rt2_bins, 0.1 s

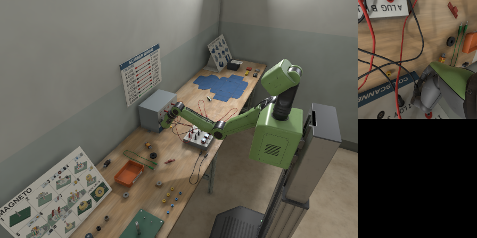R 729 -224 97, 72 -54 -43, 6 67 -74, 1, tips 20 34 107, 19 56 108, 6 45 63, -10 43 56. Base. Camera 116 859 1059, 33 -72 -61, -91 -40 -1

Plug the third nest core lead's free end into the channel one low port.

0 129 128 128 128 127 129 255 128 128 128 128 128 128 128 128 128 128 128 128 128 128 128
